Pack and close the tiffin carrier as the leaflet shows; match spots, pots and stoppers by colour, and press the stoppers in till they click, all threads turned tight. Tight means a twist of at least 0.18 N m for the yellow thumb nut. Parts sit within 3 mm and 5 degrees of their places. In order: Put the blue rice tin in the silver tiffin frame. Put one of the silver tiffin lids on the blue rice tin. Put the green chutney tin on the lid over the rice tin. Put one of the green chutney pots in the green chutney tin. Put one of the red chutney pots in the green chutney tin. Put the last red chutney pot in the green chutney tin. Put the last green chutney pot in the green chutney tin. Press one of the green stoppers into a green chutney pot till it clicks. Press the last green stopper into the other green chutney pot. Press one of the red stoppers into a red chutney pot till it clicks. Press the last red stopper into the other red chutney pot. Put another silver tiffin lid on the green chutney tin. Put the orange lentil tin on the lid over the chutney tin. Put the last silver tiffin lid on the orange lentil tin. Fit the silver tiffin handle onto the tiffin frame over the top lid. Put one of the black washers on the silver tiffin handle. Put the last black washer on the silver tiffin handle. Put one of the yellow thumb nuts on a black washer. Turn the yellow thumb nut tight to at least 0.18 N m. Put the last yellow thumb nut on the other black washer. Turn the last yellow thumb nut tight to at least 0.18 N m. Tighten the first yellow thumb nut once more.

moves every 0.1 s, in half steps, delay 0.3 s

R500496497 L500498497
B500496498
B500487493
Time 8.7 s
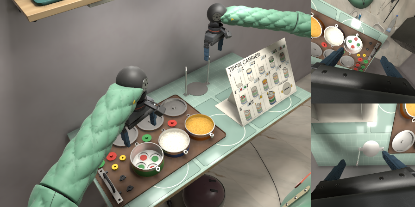C542 R562680537500600500432500427110e684641507 L477661392500600500432500427110e438624274

B501475486
B501464480
B500455476
B500452474
B501452473
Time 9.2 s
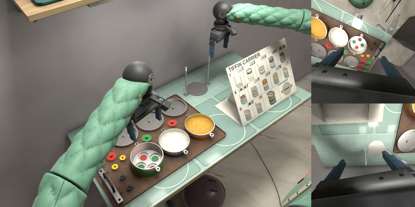C542 R573679544501600500429501429110e692642509 L484661402501600500429501429110e441624282

B501457475
B500466481
B500476486
B501489493
hold
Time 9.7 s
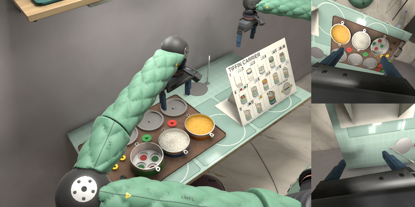C542 R612680566500600499423499436110e726641520 L511661433500600499423499436110e455624317

hold
hold
hold
hold
hold
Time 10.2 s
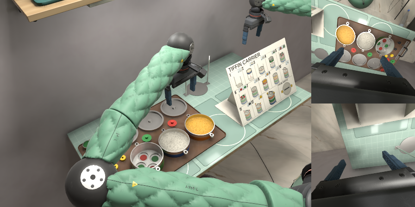C542 R618679569500600500422500437110e735641522 L514661437500600500422500437110e459624325

hold
hold
hold
R524496500 L504526498500510500460
R551498505 L510560500500520500460
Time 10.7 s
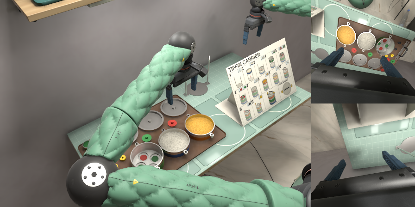C542 R619680569500600500422500437110e735641522 L515661438500600500422500437110e459624326

R561498507500502500500 L516586499500528500460e488542516
R555496505 L516598499500532500460e488546516
R538494502 L513604499500534500460e487552518
R523496499 L514608498501536498460e491554523
R510496497 L513606499503534500479e490554520
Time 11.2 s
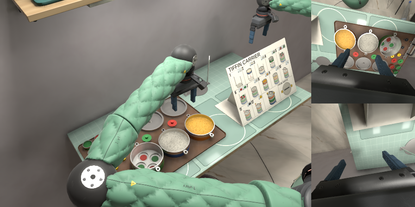C542 R627680570500600500422500438110e742644519 L517673438500600499414500448076e458629327

L513606499502532501500e492552524
R501496498 L513598499500526500500e494550525
L511584498500518500500e495544521
L507560497502510501500
L502536497503504500500
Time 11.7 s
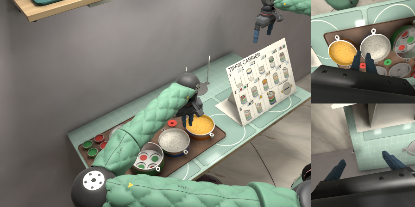C542 R633680571500600500422500438110e746645517 L521706439500600500402500481016e455643331

L500516497501502498500
hold
hold
hold
L500498497
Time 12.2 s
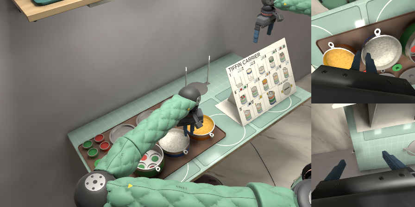C542 R633680571500600500422500438110e746645517 L522718439500600500401500488016e454650333

hold
R499492494 L501496496
hold
R501494496
hold
L500498497
hold
L501512498
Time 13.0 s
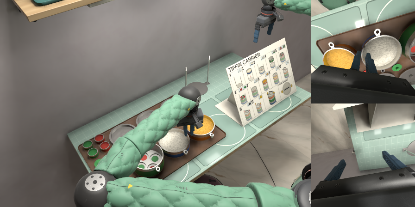C542 R634679571500600500422500438110e746645517 L522717439500600500401500488016e454650333

L502530501500498500500
L502536501
L502530501
L500522500
L500514497
L500506497
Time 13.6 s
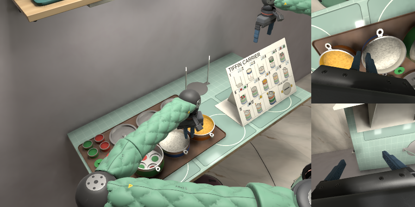C542 R633679571500600500422500438110e746645517 L522723439500600500401500487016e454653334

L500502497502500501484
L500500497
L500500497e501494508
Le501496508
hold
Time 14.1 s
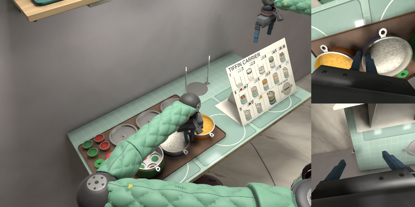C542 R634679571500600500422500438110e746645517 L522727439500600500401500487016e454655334

hold
hold
hold
hold
L500472497
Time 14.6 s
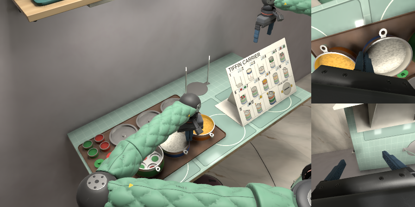C542 R633679571500600500422500438110e746645517 L522727439500600500401500487004e454654334

L500442500
L503414510499496502500
L505400524499490502500e508454533
L508410550499480502500e512452558
L513432574499472502500e518460584
L514446589499466502500
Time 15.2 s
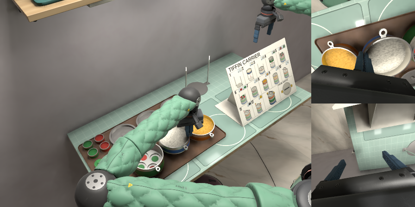C542 R633679571500600500422500438110e746645517 L522717440500600500401500485004e454650334

L514456594499464502500
L514460594499464502500
L516460591500464503500
L516458591500462503500e538472594
L516460591499464502500e540474591
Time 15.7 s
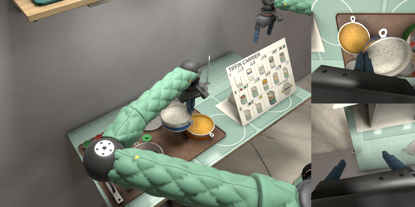C542 R633679571500600500422500438110e746645517 L526700461501600498409500459004e459639354

L515460592499464502500e545480594
L515460595499464502500e550482595
L515460592499464502500e552482589
L513460591499464502500e556484590
L515460592498464503500e562486592
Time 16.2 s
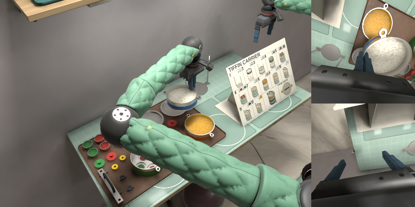C542 R634679571500600500422500438110e746645517 L530690488502600497429499429004e469632377

L515462592498464503500e567490592
L517464593499462502500e572492591
L514468589499464502500e574496588
L514470589498464503500e582500591
L514472589498464503500e589502592
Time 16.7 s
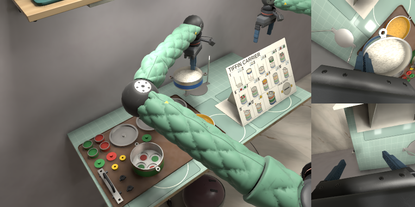C542 R634679571500600500422500438110e746644517 L534680514502600496458497409004e483626399

L514476589498464503500
L513480588498464503500
L513494578498468503500
L510508561499476502500
L504516532499486502500
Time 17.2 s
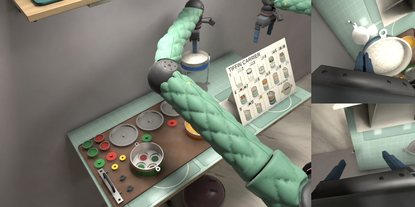C542 R634679571500600500422500438110e746645517 L539674541503600495492495400004e504624420

L499518509499494502500
L497514498
L498506496498500499500
hold
hold
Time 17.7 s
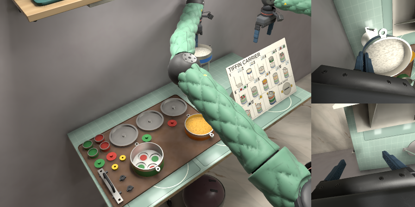C542 R633679571500600500422500438110e746644517 L541677556503600494512494401004e518627432

L501494496497500500500
hold
hold
hold
hold
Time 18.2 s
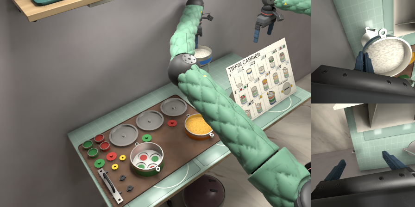C542 R634679571500600500422500438110e746645517 L541678556503600494512494401004e518628433

hold
hold
L501514498496500499500
L503534500494500498500
L503542500
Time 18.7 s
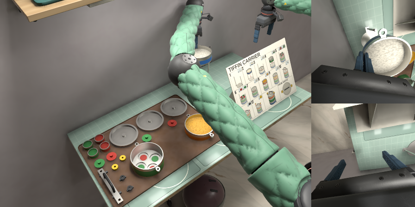C542 R633679571500600500422500438110e746645517 L541678556503600494512494401004e518628433

L500540497
L499528494
L500514493
L500506493
L501506496
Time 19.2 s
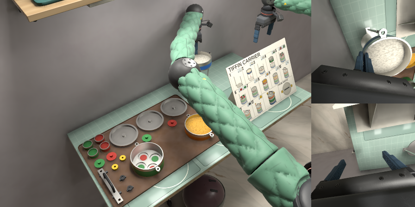C542 R633679571500600500422500438110e746645517 L541689556504600492512492401004e518634434

hold
hold
hold
L499494494
hold
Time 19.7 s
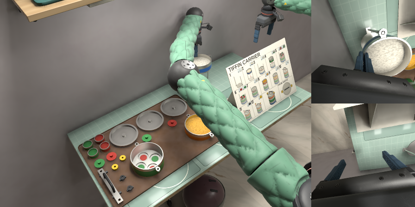C542 R634679571500600500422500438110e746645517 L541691556504600492512492401004e517636434

hold
L501494496
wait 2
L500498497
L498504499
L498512499
L498516496
L498518496
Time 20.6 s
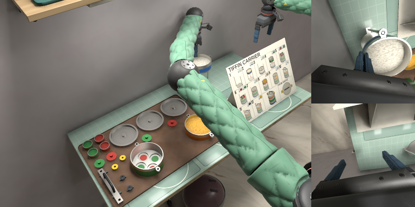C542 R634679571500600500422500438110e746645517 L541692556504600492512492401004e517636434

L498520496
L500532497
L500546497
L501556496502502501500e512538514
L499564494505502504500e506536509
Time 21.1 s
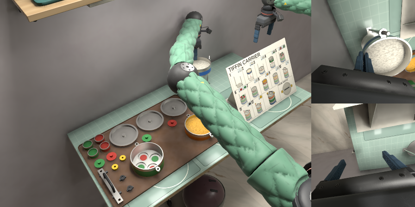C542 R634679571500600500422500438110e746645517 L541697556504600492512491401004e517639435

L500564493506500505500e506540509
L502566494506500505500e509546511
L501554496
L499542494
L501530496
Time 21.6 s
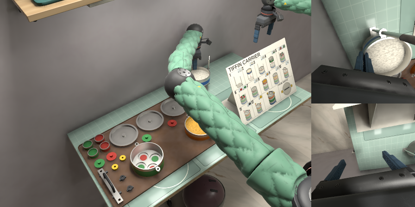C542 R633679571500600500422500438110e746644517 L541715556501600496512496401004e513645434

L501518496
L501506496
L498502496
hold
hold
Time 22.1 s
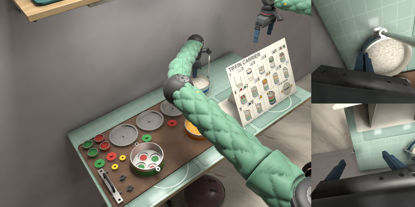C542 R634679571500600500422500438110e746644517 L541727556500600498512498401004e513651434

hold
L500494497
hold
hold
hold
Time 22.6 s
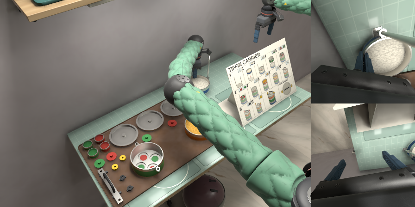C542 R634679571500600500422500438110e746644517 L541727556500600498512498401004e513652434

L501492496
hold
hold
hold
L501496496500500500510
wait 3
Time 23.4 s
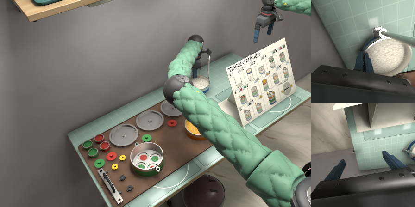C542 R633679571500600500422500438110e746644517 L541727556500600498512498401004e513651434

L500492497
L496470495
L494440491500502500500
L487414481500506500500
L479402468500512500500
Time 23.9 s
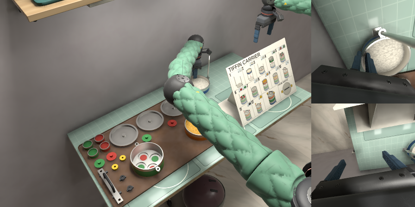C542 R634679571500600500422500438110e746644517 L542726556500600498512498401014e513651434

L469398458500516500500
L461400452500518500500
L459408451500518500500
L457410447500520500520
L453424439500524497500e466470458
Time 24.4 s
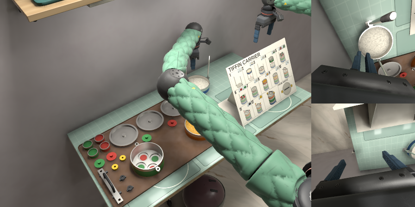C542 R634679571500600500422500438110e746644517 L538707551500600498505498400014e506639427

L445440429500526497500
L440482422500528500500
L434516418500532500500
L433540419498532499500
L436544422498530499500
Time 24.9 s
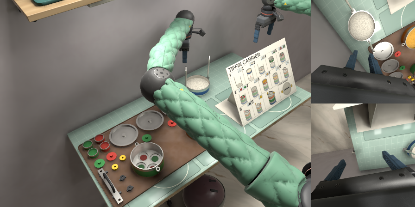C542 R634679571500600500422500438110e746645517 L526685537500600499485499401034e493627411

L439546421500530500500
L438546418501530498500e452532436
L439546421501530498500
L437546420500530500500
L436548422500530500500
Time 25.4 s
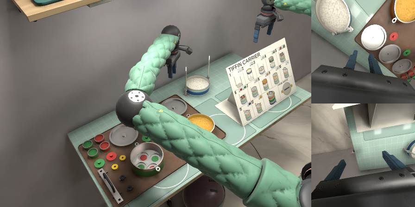C542 R633679571500600500422500438110e746645517 L506693513500600499454499411034e475634390

L434548420500530500500
L437550420500530500500e470536436
L441550425500528500500e476528441
L450554437500524500500
L463556451500518500500
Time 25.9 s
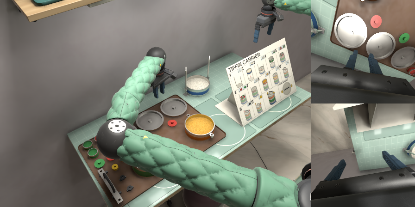C542 R633679571500600500422500438110e746645517 L489707492500600500431500428034e463642368

L480546473498510499500
L491530489
L500514497
L501502498502500501500
hold
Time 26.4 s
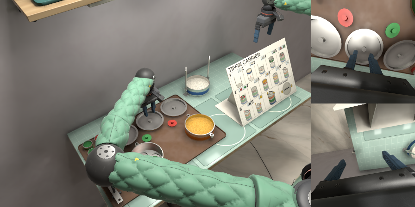C542 R634679571500600500422500438110e747645517 L477722478500600500418500443034e458649354

hold
hold
hold
hold
L500498500
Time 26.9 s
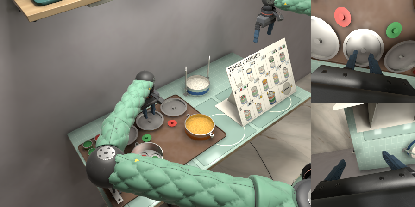C542 R633679571500600500422500438110e746645517 L477724478500600500418500443034e457650353

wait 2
L500500497
L498514496
L497532493
L497536493
L498530496
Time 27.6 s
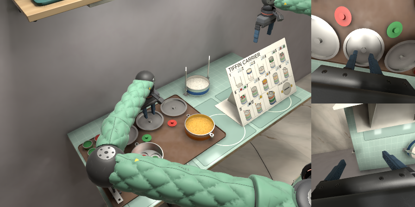C542 R634679571500600500422500438110e746645517 L477724478500600500418500443034e457650354

L500518497
L500510497
L500504497
L500502497500500500466
hold
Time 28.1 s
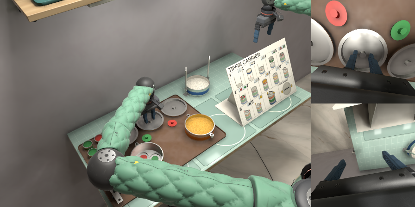C542 R633679571500600500422500438110e746645517 L477732477500600500418500443034e457654354

L500500497
hold
hold
hold
hold
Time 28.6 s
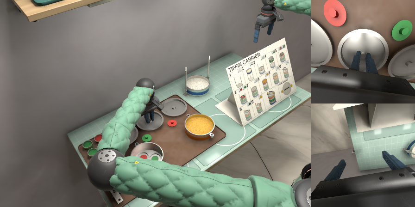C542 R634679571500600500422500438110e746645517 L477733477500600500418500443017e457655354

L506472502
L515442511e508474523
L532420528
L548418540
L557420548
L560424553
R498496496 L561424556
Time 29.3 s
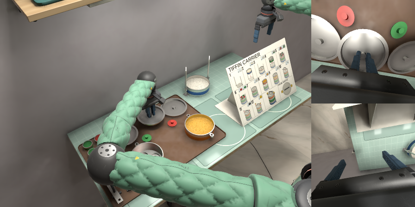C542 R633679571500600500422500438110e747645517 L480724481500600500418500443017e458649357

L560426553e535466575
L560426553
L562424554
L563428553
L563430556
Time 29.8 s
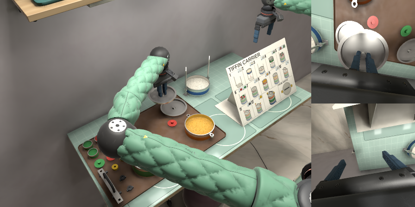C542 R633679571500600500422500438110e746645517 L496704496500600500418500443017e465640373

L567434558e553474580
L567440561e558476581
L569442562e562480584
L573448563e567486585
L574452565e574488588
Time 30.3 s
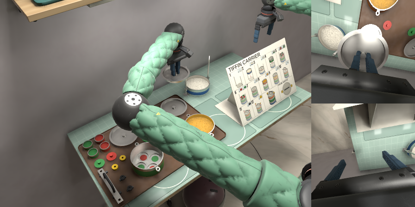C542 R633679571500600500422500438110e746645517 L514685512500600500418500443017e476630390

L574460565e577494585
L570484560e573506580
L562516554e565520574
L539558535
L515590513
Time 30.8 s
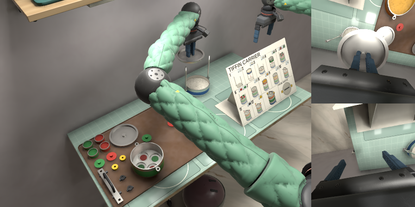C542 R634679571500600500422500438110e746645517 L534672531500600499418500443017e493624410

L501606498
L501606496
L501602496
L501600496e504560518
L500584497e509550519
